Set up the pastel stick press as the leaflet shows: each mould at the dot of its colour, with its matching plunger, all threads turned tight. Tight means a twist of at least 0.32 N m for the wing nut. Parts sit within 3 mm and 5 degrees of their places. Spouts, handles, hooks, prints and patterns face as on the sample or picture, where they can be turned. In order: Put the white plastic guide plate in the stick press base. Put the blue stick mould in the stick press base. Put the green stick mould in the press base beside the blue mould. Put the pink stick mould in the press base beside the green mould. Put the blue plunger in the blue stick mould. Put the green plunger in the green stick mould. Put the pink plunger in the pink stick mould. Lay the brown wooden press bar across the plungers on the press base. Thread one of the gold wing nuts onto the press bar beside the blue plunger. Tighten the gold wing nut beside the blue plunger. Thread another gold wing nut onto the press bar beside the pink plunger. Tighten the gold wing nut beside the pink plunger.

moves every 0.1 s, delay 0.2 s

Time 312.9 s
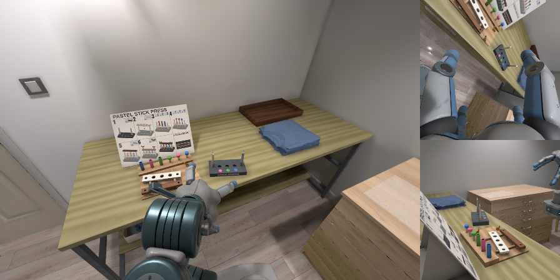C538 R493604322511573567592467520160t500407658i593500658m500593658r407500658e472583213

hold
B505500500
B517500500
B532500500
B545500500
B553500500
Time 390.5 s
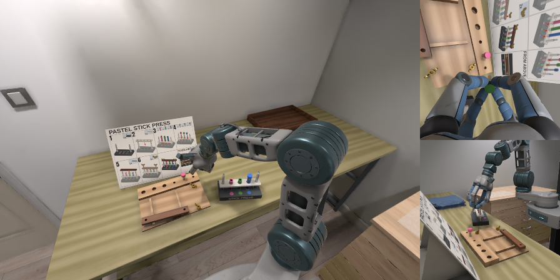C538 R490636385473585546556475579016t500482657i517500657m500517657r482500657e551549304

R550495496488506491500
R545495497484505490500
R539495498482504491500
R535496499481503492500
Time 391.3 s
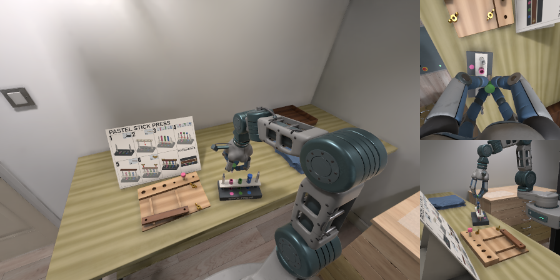C538 R527633381497599514562491578016t500482657i517500657m500517657r482500657e554550308

R508517500494502499500
R504512499498502499500
R500506499
hold
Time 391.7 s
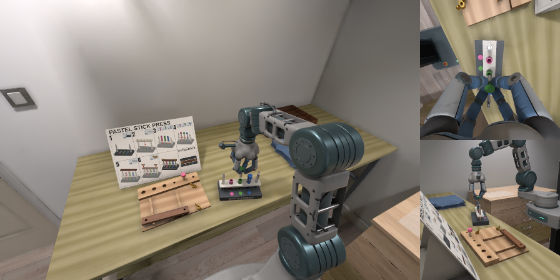C538 R533638381499600500565500576016t500482657i517500657m500517657r482500657e553552314

hold
hold
hold
R500500500501500500500
R500501500
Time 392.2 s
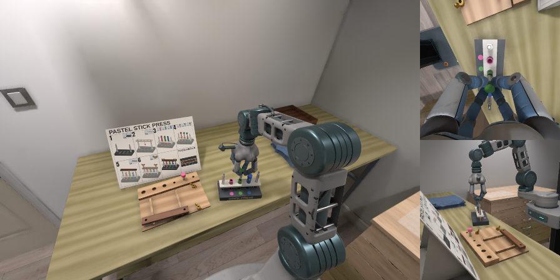C538 R533640380500600499566500575016t500482657i517500657m500517657r482500657e553552315

R499501500501500500500
R499501500501500499500
R499502500
R500503500
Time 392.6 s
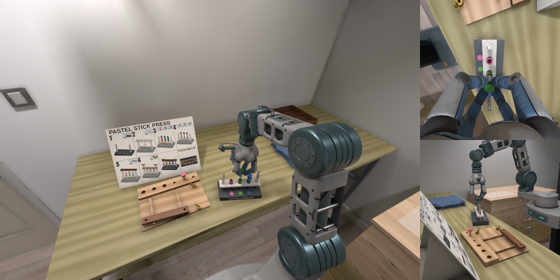C538 R533640380500600501566499575016t500482657i517500657m500517657r482500657e553552314

R500504500
R500505500
R500506500
R500506500
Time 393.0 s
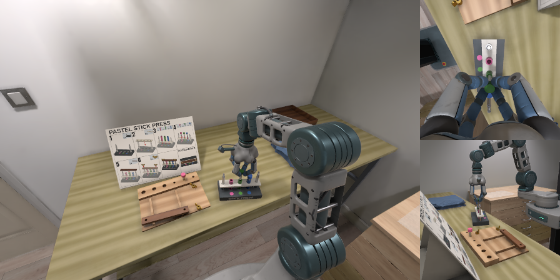C538 R533642381501600501566498575016t500482657i517500657m500517657r482500657e553552315

R500506500
R500506500
R500506500
R500506500
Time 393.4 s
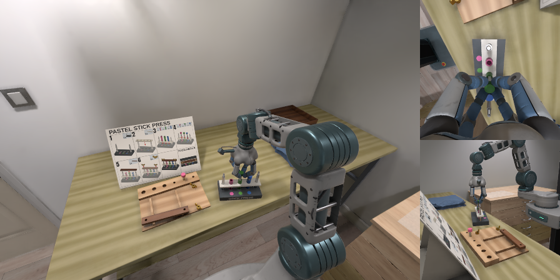C538 R533645381501600501566498575016t500482657i517500657m500517657r482500657e553553316

R500506500
R500506500
R500505500
R500505500
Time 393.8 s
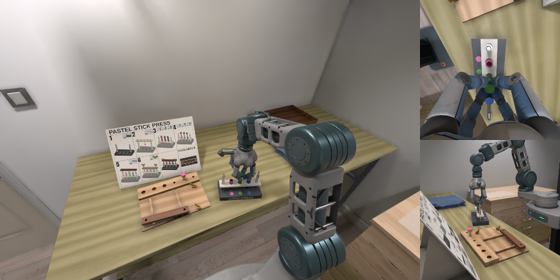C538 R533647381501600501566498575016t500482657i517500657m500517657r482500657e552553317

R500505500
R500504500
hold
hold
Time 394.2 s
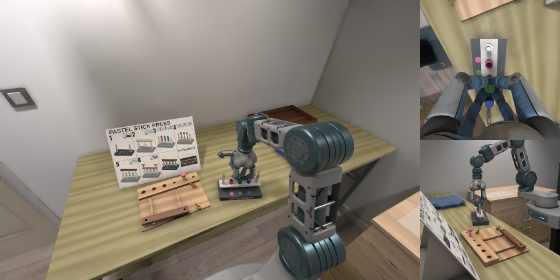C538 R533649381501600501566498575016t500482657i517500657m500517657r482500657e552553318

hold
Rt500508497i486500493m501486493r514500493
Rt500503499i495500498m500495498r505500498
Rt500499500i501500500m500501500r499500500
Rt500497500i503500500m500503500r497500500
Rt500495500i505500500m500505500r495500500
Rt500490499i511500499m500511499r490500499
Rt500492500i509500500m500509500r492500500
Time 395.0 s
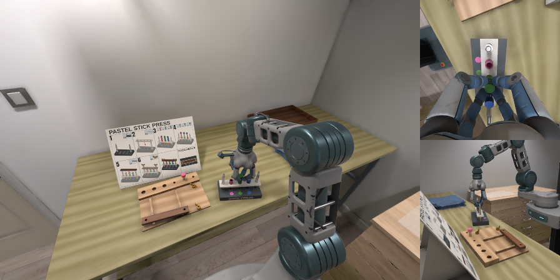C538 R533649381501600501566498575020t500480657i519500658m500519658r480500658e552553318

Rt500495500i506500500m500506500r495500500
R500499500
R500494500
R500486500
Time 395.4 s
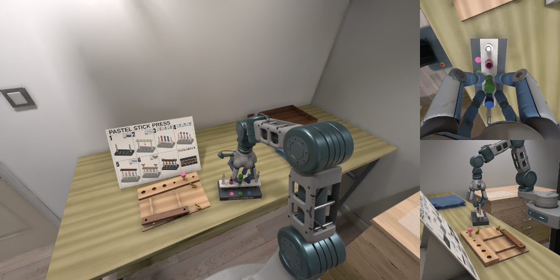C538 R533649381501600501566498575038t500471657i528500657m500528658r472500657e552553317

R500474500500498500500
R499466500501497501500
R493462501505496501500
R485465502509495502500
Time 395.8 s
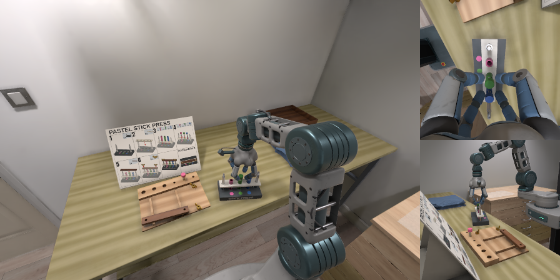C538 R533641381501600502565498576038t500471657i528500657m500529658r472500657e553552314

R477480502514495503500
R473497503517496504500
R470507504518496505500
R467510505518496506500
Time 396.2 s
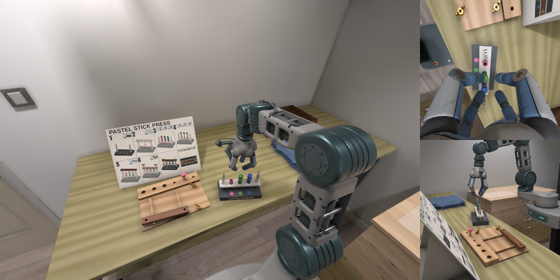C538 R526630382497598517560488579038t500471657i528500657m500529658r472500657e555549305

R461512506518496508500
R455514506516495508500
R450516508510494507500
R447516509503493505500
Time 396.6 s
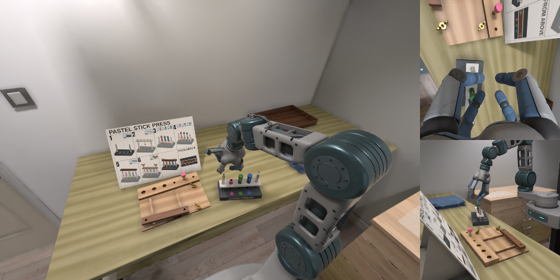C538 R511634385486590541557473578038t500471657i528500657m500529658r472500657e554549302

R447516511495493501500
R448515511489494497500e461512540
R454513510485495494500e459516542
R460511508484496492500
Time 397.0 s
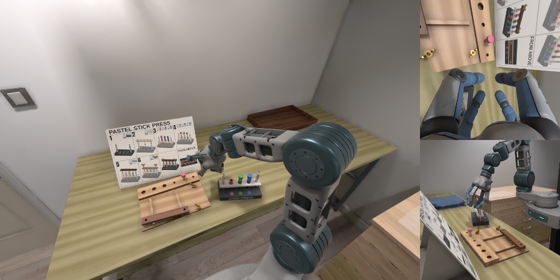C538 R489641389479589540551475583038t500471657i528500657m500529658r472500657e541552315

R465509508484496491500
R468510508484496490500
R472510507485497490500
R476510506488497491500
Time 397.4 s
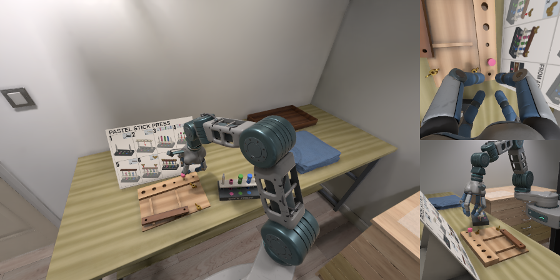C538 R475645391487597519544488589038t500471657i528500657m500529658r472500657e528557328

R484512503492498494500
R493513501496498497500
R499509500
hold
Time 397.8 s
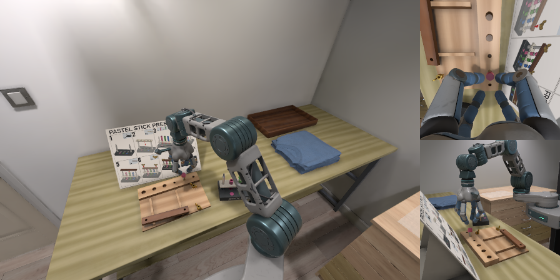C538 R465651393500600500539500592038t500471657i528500657m500529658r472500657e511566341

R500500500
hold
hold
R500505500
R500511501
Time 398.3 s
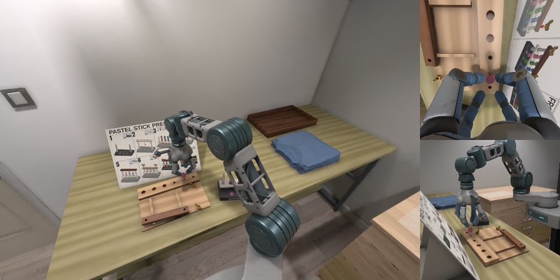C538 R465652393500600500539500592038t500471657i528500657m500529658r472500657e511566342

R500516501
R500517501
R501515500
R501511499
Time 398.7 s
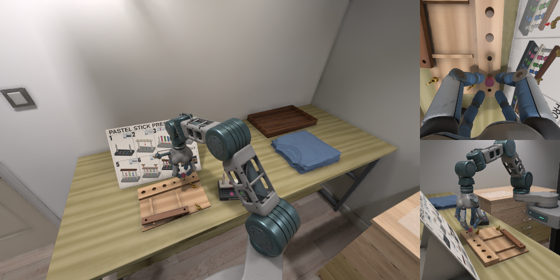C538 R464658394500600500539500592038t500471657i528500657m500529658r472500657e509568343

R500506499
hold
hold
R500500500
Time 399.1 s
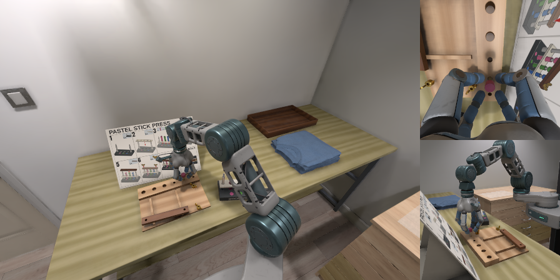C538 R465661394500600500539500592038t500471657i528500657m500529658r472500657e509569343

hold
Rt500504500i495500500m500495500r505500500
hold
Ri495500500m500495500r505500500
Rt500504500i495500500m500495500r505500500
Rt500504500i495500500m500495500r505500500
Ri495500500m500495500r505500500
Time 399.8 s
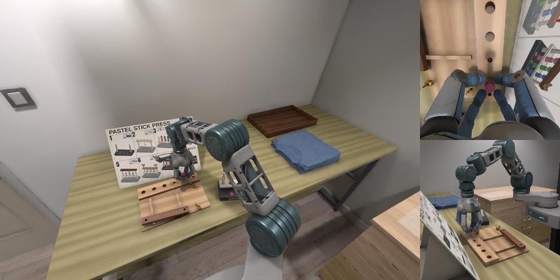C538 R465661394500600500539500592028t500476657i523500658m500523658r477500657e509569343

Rt500504500i495500500m500495500r505500500
Rt500504500i495500500m500495500r505500500
Ri500500499m500494500r500500499
Rt500502499i494500497m500495497r506500497
Rt500506496i487500493m500488493r513500493
